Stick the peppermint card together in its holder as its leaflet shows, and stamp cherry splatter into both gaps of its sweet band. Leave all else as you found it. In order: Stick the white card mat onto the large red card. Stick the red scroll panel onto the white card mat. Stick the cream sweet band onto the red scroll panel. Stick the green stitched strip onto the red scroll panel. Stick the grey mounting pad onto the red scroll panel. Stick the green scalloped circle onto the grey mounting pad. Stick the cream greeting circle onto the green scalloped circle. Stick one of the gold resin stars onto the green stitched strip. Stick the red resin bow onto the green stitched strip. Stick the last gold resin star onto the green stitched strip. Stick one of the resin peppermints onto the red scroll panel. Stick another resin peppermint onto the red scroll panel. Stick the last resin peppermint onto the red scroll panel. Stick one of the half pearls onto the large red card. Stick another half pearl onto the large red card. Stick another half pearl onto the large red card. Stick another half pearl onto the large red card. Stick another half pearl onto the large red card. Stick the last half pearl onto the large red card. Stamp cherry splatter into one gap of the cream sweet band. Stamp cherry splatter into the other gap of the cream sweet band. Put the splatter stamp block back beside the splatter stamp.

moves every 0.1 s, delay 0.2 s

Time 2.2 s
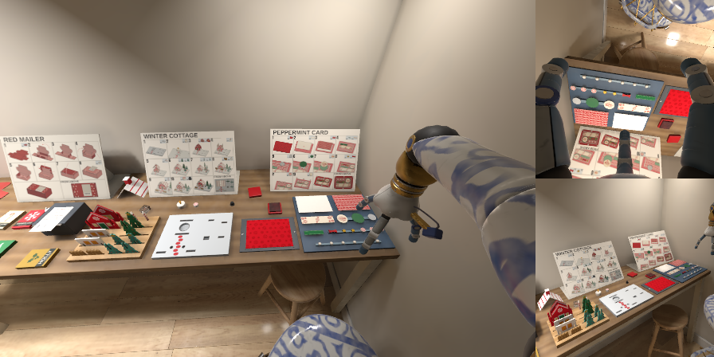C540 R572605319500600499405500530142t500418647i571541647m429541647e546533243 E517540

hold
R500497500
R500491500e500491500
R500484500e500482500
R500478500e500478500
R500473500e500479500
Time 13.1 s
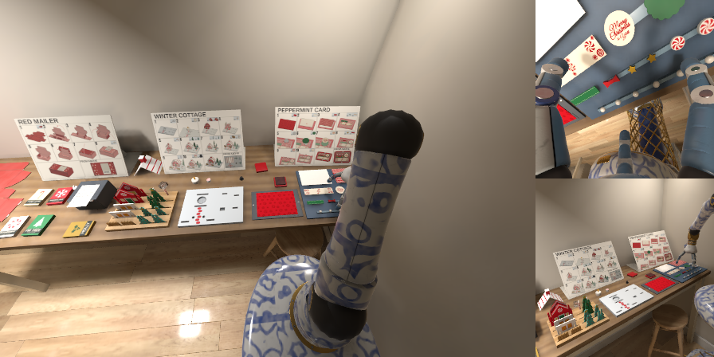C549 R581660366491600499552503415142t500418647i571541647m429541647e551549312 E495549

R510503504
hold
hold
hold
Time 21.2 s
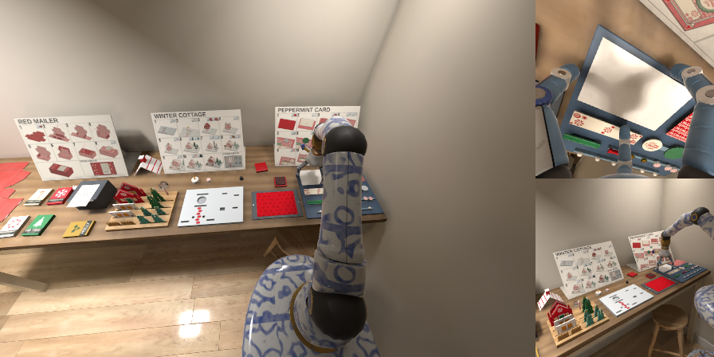C549 R553671402499600500600501507123t500431646i560535646m440535647e543569332 E495549

R500504500t500505500i495497500
Ri495497500m505497500
R500501500t500502500i499499500m505497500
hold
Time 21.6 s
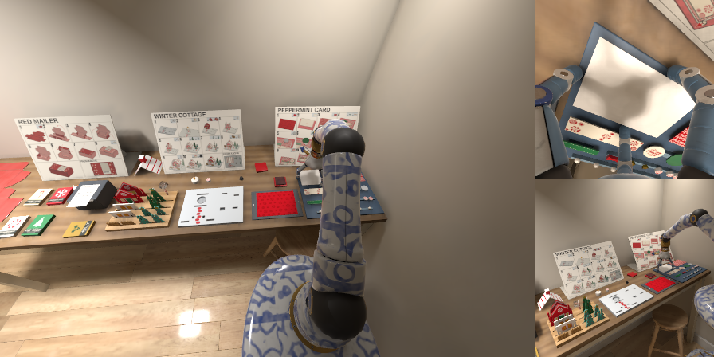C549 R554675402500600500600500508115t500435646i557533646m443533646e543571333 E495549

Rt500503500
hold
Rt500501500i494497501m506497501
Ri492496501m507496501
Rt500502500m508496501
R500500500m507496501
R499497500t500503501
R499492500
R497485498m506498501
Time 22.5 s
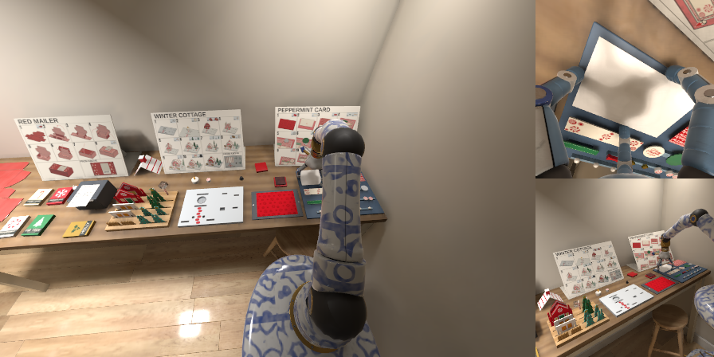C549 R554675402500600500600500508111t500437646i556531646m445531646e543571333 E495549

R492481495
R477483487
R463488479
R456493475e483477483
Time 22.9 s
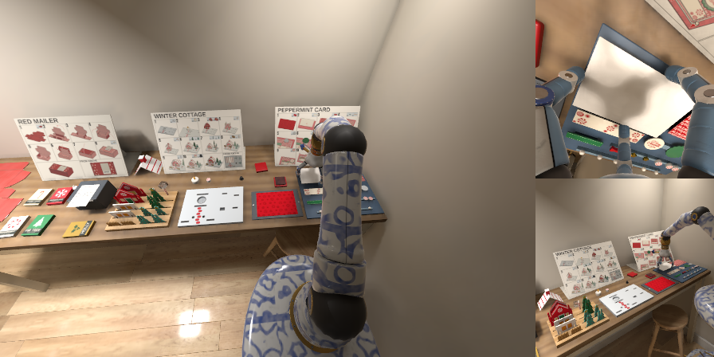C549 R552669401499600500600501508110t500437647i555531646m445531646e542567331 E495549

R453497473
R453499473
R452500473499499501500
R455502474
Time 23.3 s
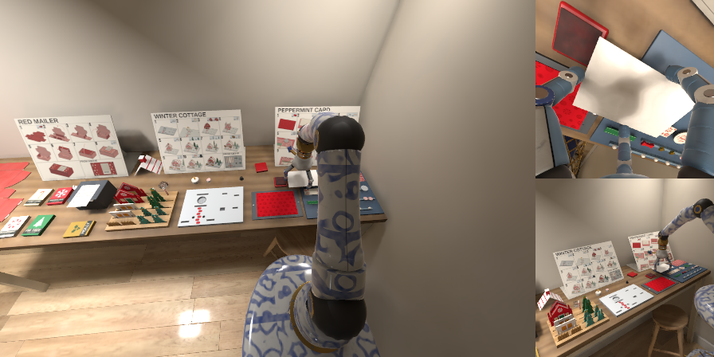C549 R534666390500600500600500507110t500437647i555531646m445531647e534557323 E495549

R459504476
R467505482
R478506488
R490504494
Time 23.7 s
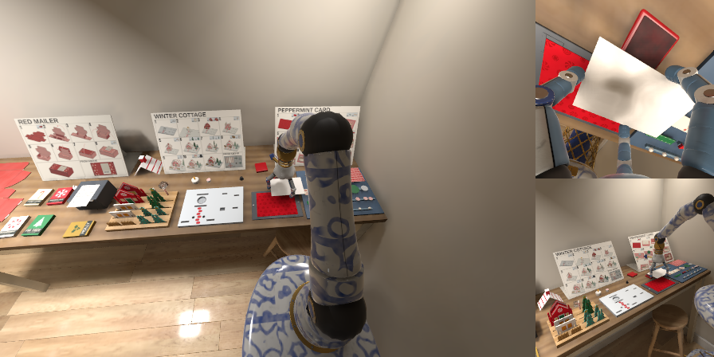C549 R514667379499600500600501508110t500437647i555531646m445531647e525552318 E495549

R497501498
hold
hold
R497502491
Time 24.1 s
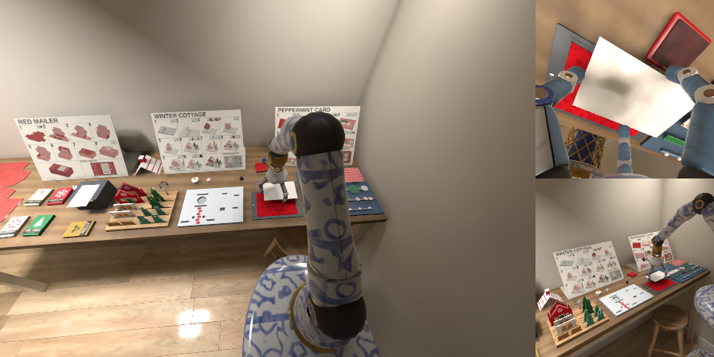C549 R508669376499600500600501508110t500437647i555531646m445531647e522552317 E495549

R494505482
R491508476
R491510474
R494510481500500499500
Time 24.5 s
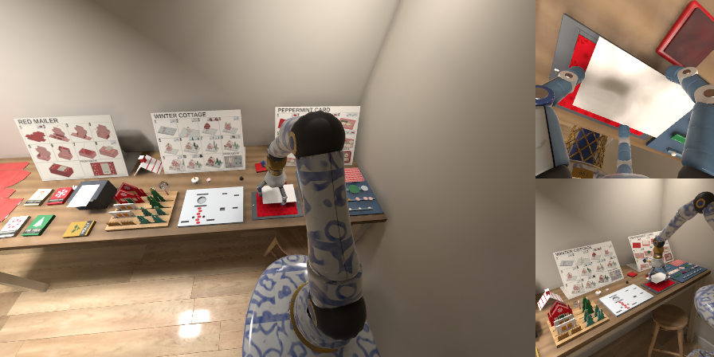C549 R506670371499600500600501508110t500437647i555531646m445531647e521551315 E495549

R497509491t500502500i495498501m505499501
R499506498t500501500i498499500m502500500
Rt500499500i501500500m499500500
Rt500498500i501501500m499500500
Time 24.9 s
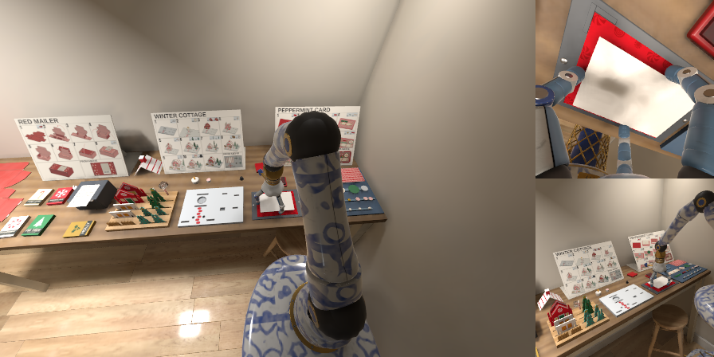C549 R504675364500600500600500508110t500438647i556531646m445531647e519550313 E495549

Rt500498500i502501500m498501500
Rt500497500i502501500m498501500
Rt500495500i504503500m496503500
hold
Ri502502500
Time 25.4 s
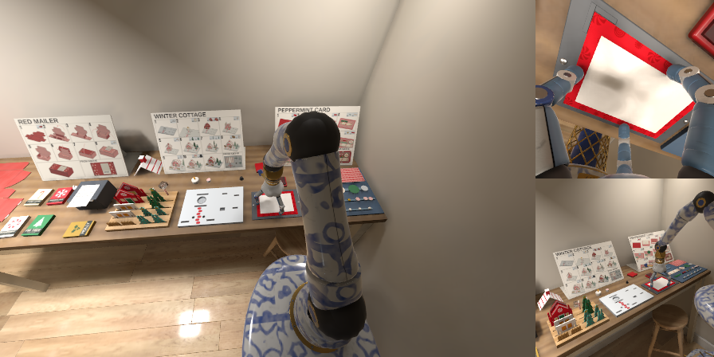C549 R504675364500600500600500508115t500435647i558532646m443532647e519550314 E495549

Ri500501500
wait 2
R500499500
R500496500
R500494500t500503499i497498500m503499500
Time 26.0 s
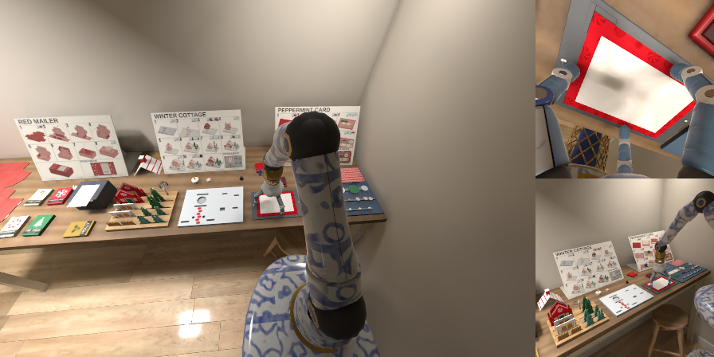C549 R504675364500600500600500508123t500431647i560535646m440534647e519550314 E495549

R501496500t500509499i492496500m507496500
R503499500t500511500i489494500m511494500
R506500500t500509500i489494500m510494500
R509500501t500506500i495497500m504498500
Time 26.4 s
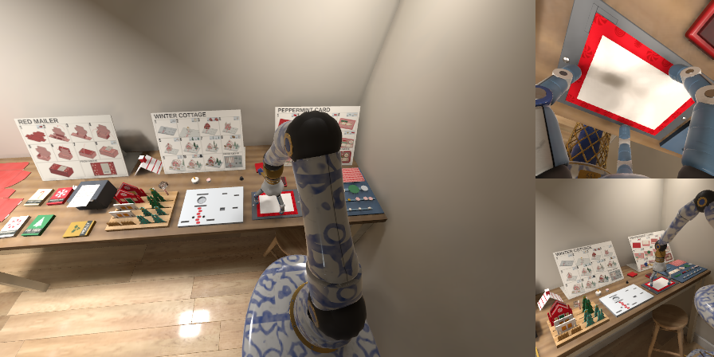C549 R504673364500600500600500508116t500435646i557533646m443533647e519549313 E495549

R510500501t500504500i495497500m504498500
R509500500t500505500m504498500
R508499500t500497500i494496500m506497500
R508499501t500498500i499499500m502499500
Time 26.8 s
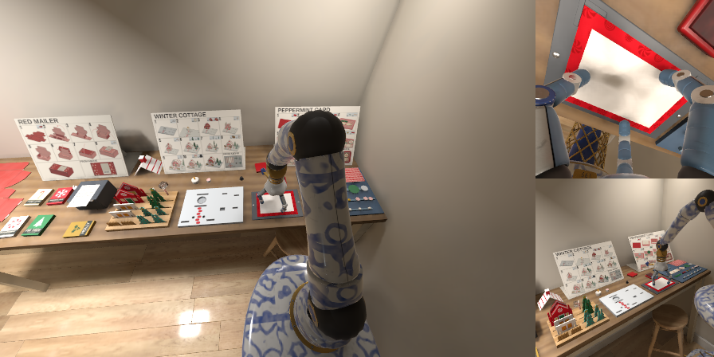C549 R508673364500600500600500508095t500445646i548528646m451528647e521549313 E495549

R507500501
R505500501t500505500i496498500m505497500
Rt500503500i501501500m499500500
R501500500t500502500i498499500m502499500
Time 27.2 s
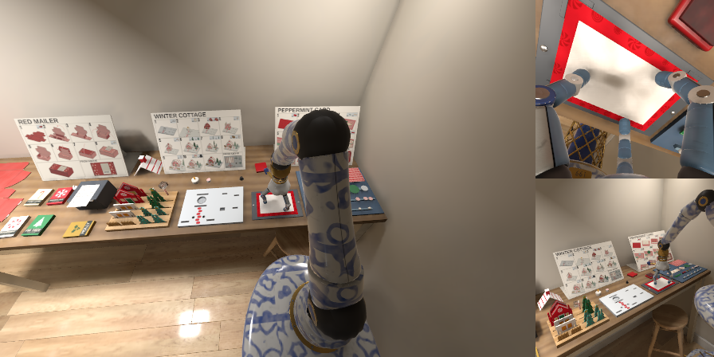C549 R511673365500600500600500508090t500444647i544525646m455526647e522549313 E495549

Rt500501500i502501500m498502500
Ri502501500
Rm498501500
hold
R500501500
R500503500
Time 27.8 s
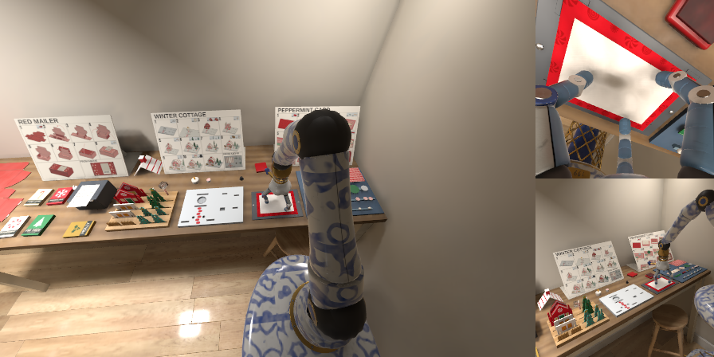C549 R512673365500600500600500508088t500448647i545526646m455526647e523549313 E495549

R500504500
R500504500
R500504500
R500503500
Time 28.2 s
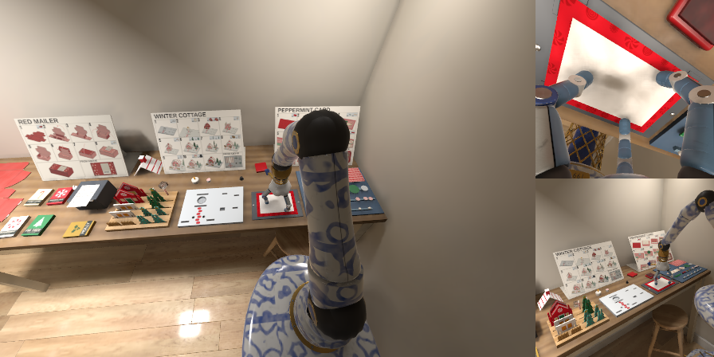C549 R512674365500600500600500508088t500448647i545526646m455526647e522549314 E495549

R500504500
R500504500500500501500
hold
hold
R500498500i501500501
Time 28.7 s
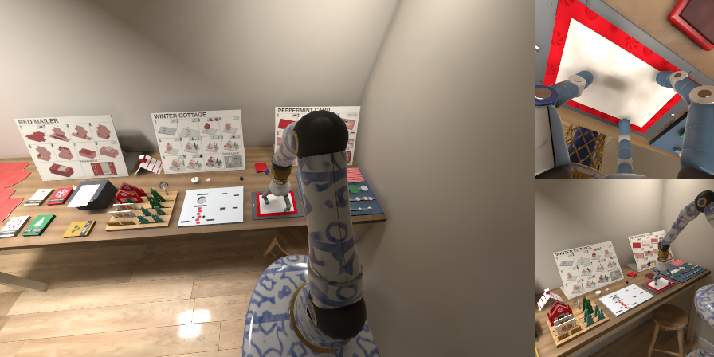C549 R512675365500600499600500508088t500448647i545526646m455526646e522550314 E495549

R501492500t500498500i503502501m498502501
R503485501t500492500i507504500m493504500
R508481503t500487500i511507500m489507500
R521484510t500489500i510506500m490506500
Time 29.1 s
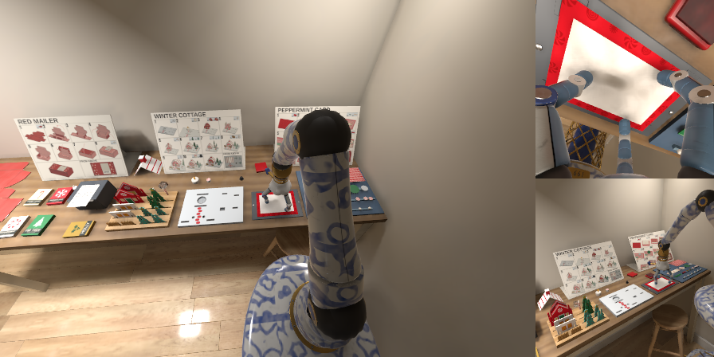C549 R512672365500600499600500508092t500447647i547527647m453527647e523549313 E495549

R535489516
R543493521
R546497522t500499500
R547500522e524509512
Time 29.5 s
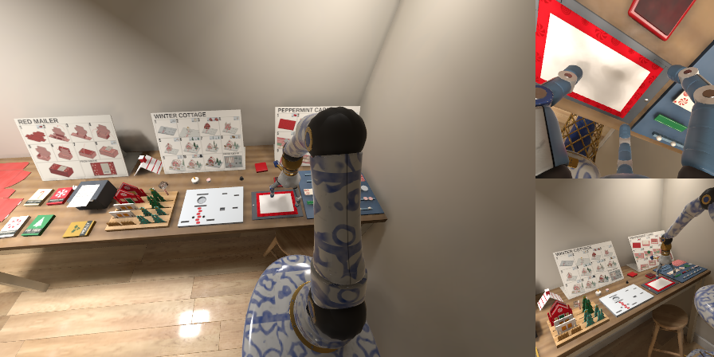C549 R523666370499600500600501508116t500434647i557533647m443533647e527547312 E495549

R547500522
R547500522
R547500522
R547500522
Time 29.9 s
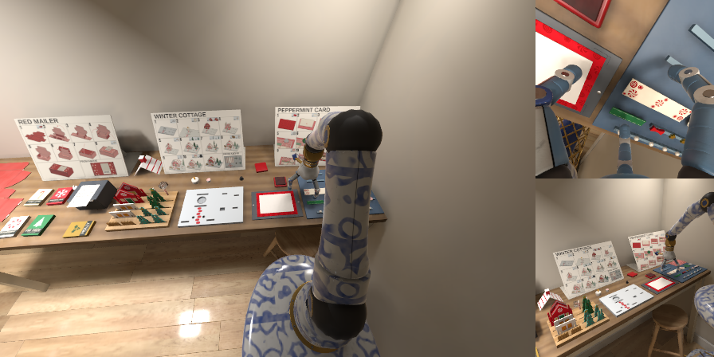C549 R543666380499600499600501508117t500434647i558533647m443533647e537551317 E495549

R547500521
R547500521
R547500522
R547501522
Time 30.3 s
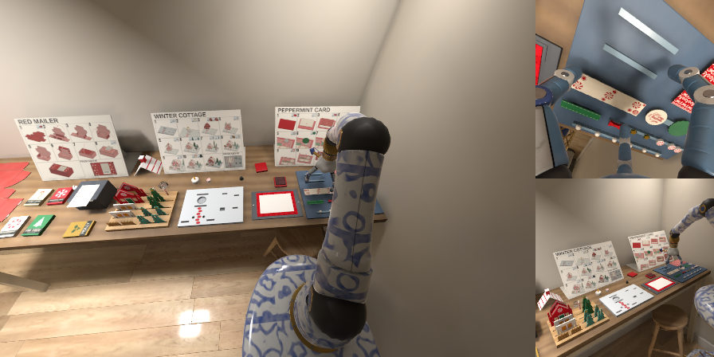C549 R564666390499600499600501508117t500434647i558533647m443533647e547558323 E495549

R546502522
R544503520
R540505518
R530507514
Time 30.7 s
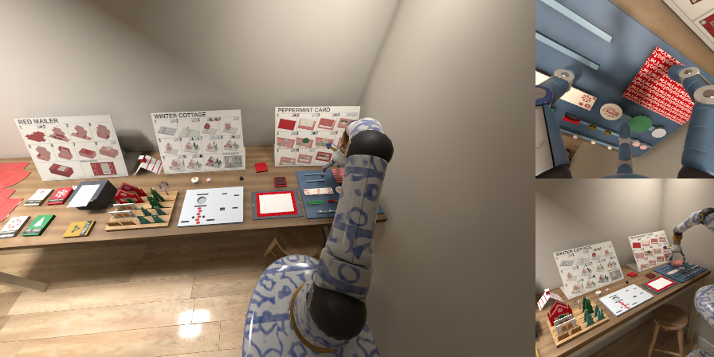C549 R584666399499600499600502508117t500434647i558533647m443533647e557570329 E495549

R520508510501500499500
R510505505
hold
hold
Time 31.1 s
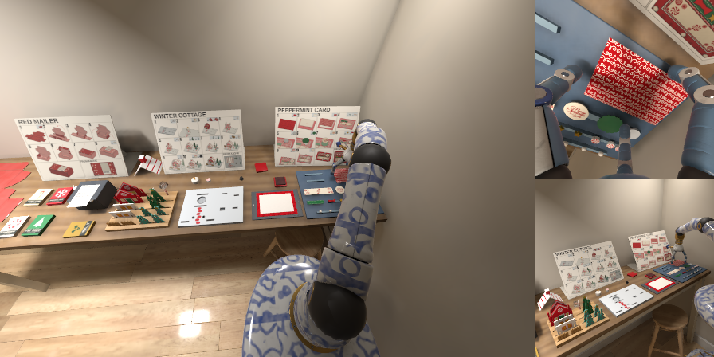C549 R596669405499600499600501508117t500434647i558533647m443533647e565583333 E495549

R499503501
R500507501500501500500
R500509501
R500509501
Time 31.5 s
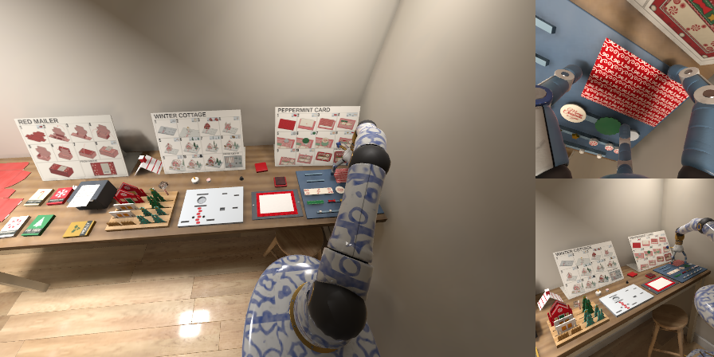C549 R596670405499600500600501508117t500434647i558533647m443533647e565584334 E495549

R500508500
R500506500t500503500i499499500m501499500
R500504500t500505500i494496500m506496500
R499503500t500505500i492495500m508495500
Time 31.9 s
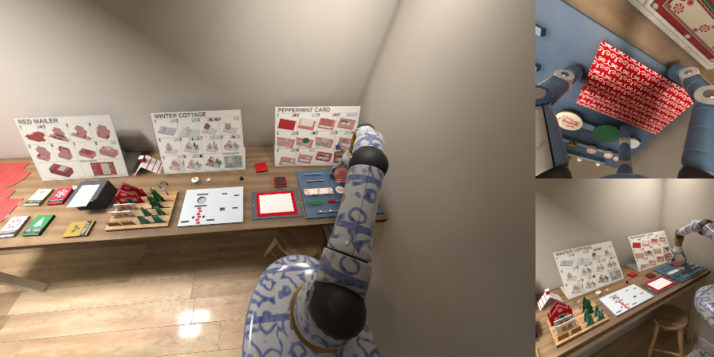C549 R596674405499600500600501507117t500434647i558533647m443533647e565587335 E495549

Ri496498500m504498500
R499502500i496498500m504497500
Rt500501500i500501500m505497500
Rt500502500
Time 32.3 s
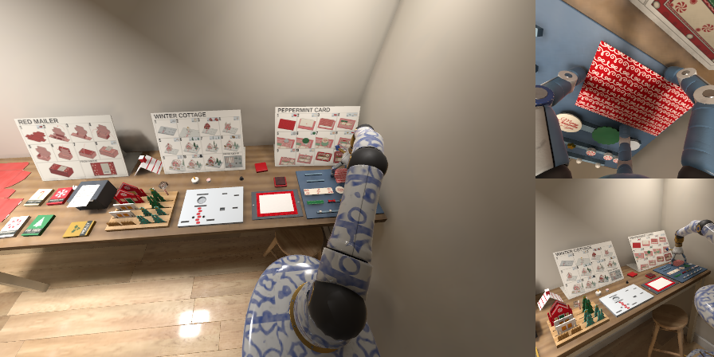C549 R596675405500600500600500507108t500439647i554531646m446531646e565587335 E495549

Rt500503500
Rt500503500m501499500
Rt500502500i495497501m506496501
R500502500500500501500
R500501500i494496501m507496501
R500497500
R499493500
R497486499t500502500i495498500m505498500
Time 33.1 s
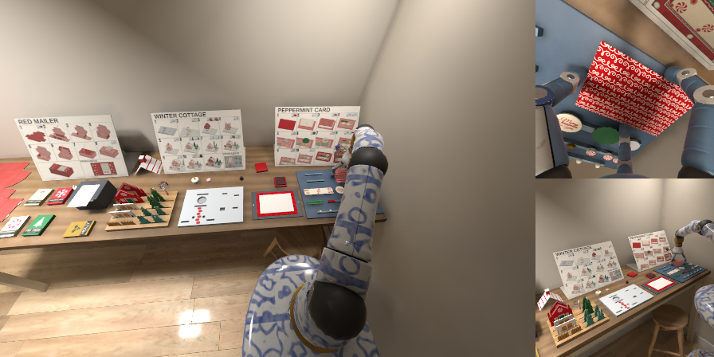C549 R596675405499600500600501507106t500440647i554531647m447530646e565587335 E495549

R492481497
R479483492
R465487488
R456492485e480465488
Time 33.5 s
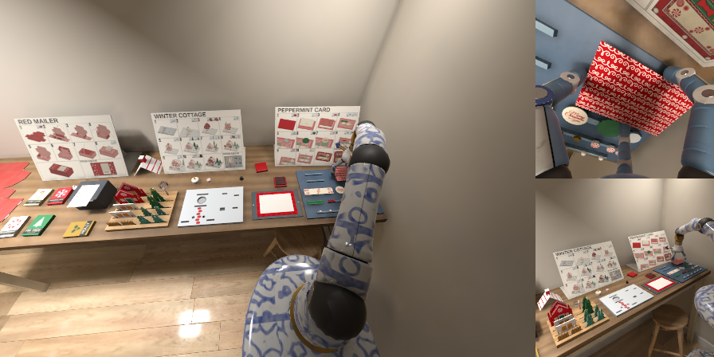C549 R595670405499600500600501507105t500440646i554530647m448529646e564583334 E495549

R453497484
R452499483
R451499483
R451499483
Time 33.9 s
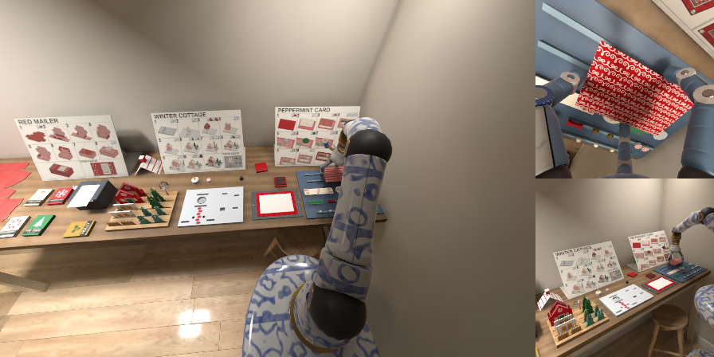C549 R577666399499600500600501507105t500440646i554530647m448529646e555568329 E495549

R451500484
R451500484
R452499483
R452499483
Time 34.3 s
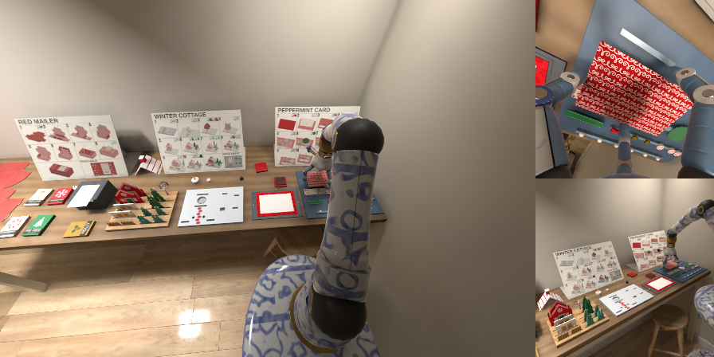C549 R555666391499600500600501508105t500440646i554530647m448529646e544559324 E495549

R452500484
R451500483
R452501483
R455502484
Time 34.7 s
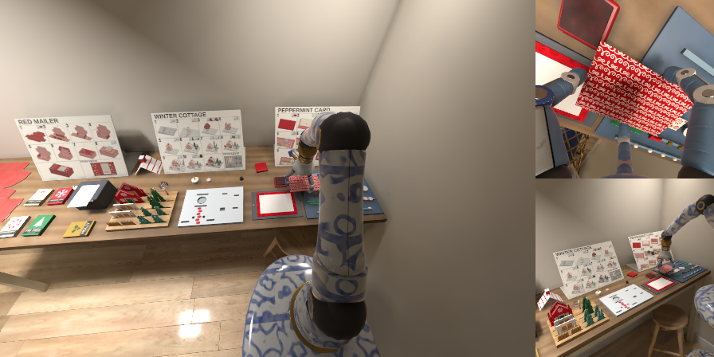C549 R534666384499600500600501507105t500440646i554530647m448529646e534553320 E495549

R459504486
R468505490
R479505493500500501500
R490503496
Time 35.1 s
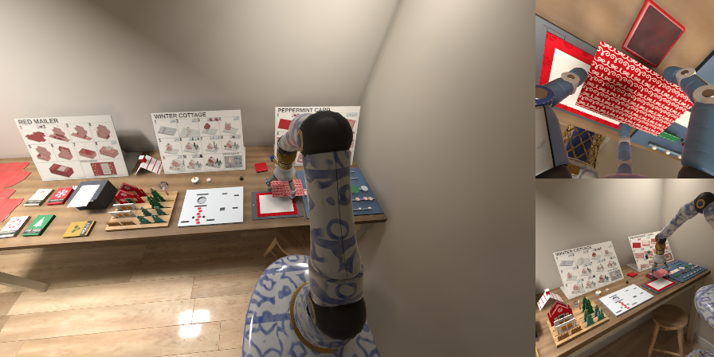C549 R514667377500600500600501507105t500440646i554530647m448529646e524551316 E495549

R497501499
hold
hold
hold
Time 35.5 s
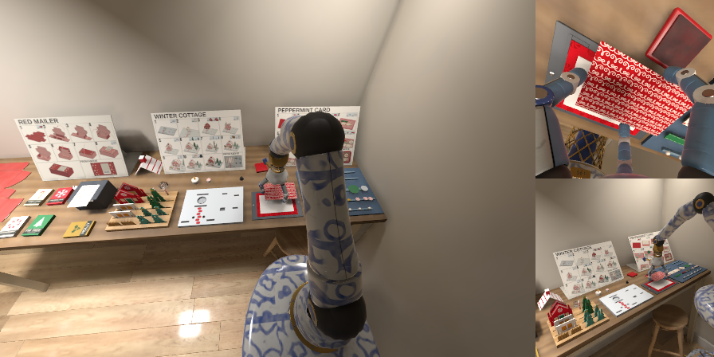C549 R508669375499600500600501507105t500440646i554530647m448529646e521551316 E495549

hold
hold
R501500499
hold
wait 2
